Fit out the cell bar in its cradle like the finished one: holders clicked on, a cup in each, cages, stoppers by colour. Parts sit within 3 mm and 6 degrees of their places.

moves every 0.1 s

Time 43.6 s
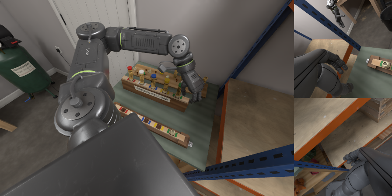C553 R594618195437548561574562528081t513490603i518589604m503590605r489590602l476588586e546566116 L545586321512599508442501581028t513482604i520440605m505441605r491466555l482467550e456544349 E553553

L529497563504487496500
L530500562504487496500
L530504563504488496500
L530508562505488496500
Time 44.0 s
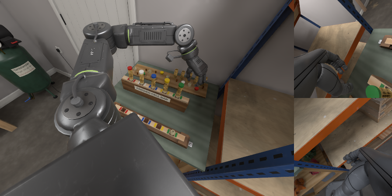C553 R594618195437548561574562528081t513490603i518589604m503590605r489590602l476588586e546566116 L556586342515598513430501572028t513482604i520440605m505441605r491466555l482467550e462545350 E553553

L529513561505488496500e526502503
L529518560506487496500e528504503
L528523559506487496500e530506502
L527529557506487496500e533512501
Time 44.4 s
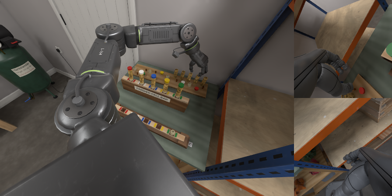C553 R594618195437548561574561528081t513490603i518589604m503590605r489590602l476588586e546566116 L566591363516597520421500561028t513482604i520440605m505441605r491466555l482467550e471546351 E553553

L526535553506488496500e535514500
L523543546506488497500
L519549537506487497500
L513555525506488497500
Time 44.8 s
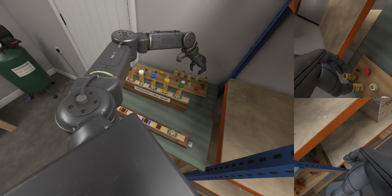C553 R594618195437548561574562528081t513490603i518589604m503590605r489590602l476588586e546566116 L574604380516595528413500549028t513482604i520440605m505441605r491466555l482467550e482552351 E553553

L507557514506489497500
L502551505504492498500
L499541499
L499525497
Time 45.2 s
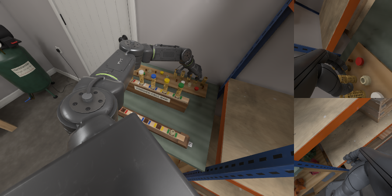C553 R594618195437548561574562528081t513490603i518589604m503590605r489590602l476588586e546566116 L576622384515593533408500540028t513482604i520440605m505441605r491466555l482467550e485560349 E553553

hold
L499503499
hold
hold
L501510503
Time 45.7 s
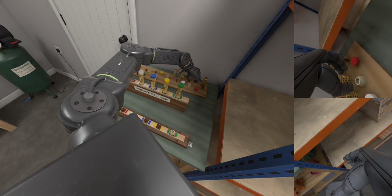C553 R594618195437548561574562528081t513490603i518589604m503590605r489590602l476588586e546566116 L576625384515593534408500539028t513482604i520440605m505441605r491466555l482467550e486561349 E553553

L503521506e514511495
L504528508
L503526507
L501518505
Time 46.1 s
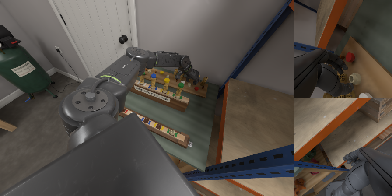C553 R594618195437548561574562528081t513490603i518589604m503590605r489590602l476588586e546566116 L577632386515593534408500540028t513482604i520440605m505441605r491466555l482467550e491566347 E553553

L499512501
hold
L499502499
hold
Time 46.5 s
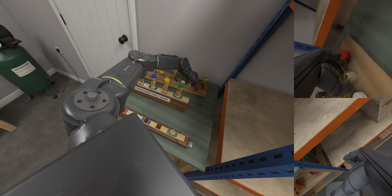C553 R594618195437548561574562528081t513490603i518589604m503590605r489590602l476588586e546566116 L577635386515593534408500539028t513482604i520440605m505441605r491466555l482467550e492568346 E553553

Lt500498500i500502500m500502500
Lt500495500i500504500m500504500
Lm500504500
Lt500496500i500504500m500504500
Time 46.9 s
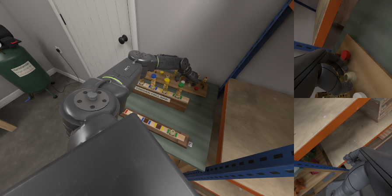C553 R594618195437548561574562528081t513490603i518589604m503590605r489590602l476588586e546566116 L577636386515593534408500539021t513478604i520444605m505444605r491466555l482467550e492568346 E553553

Lt500496500i500504500m500504500
Li500504500m500504500
Lt500497500i500504500m500504500
Lt500501500i500499500m500504500
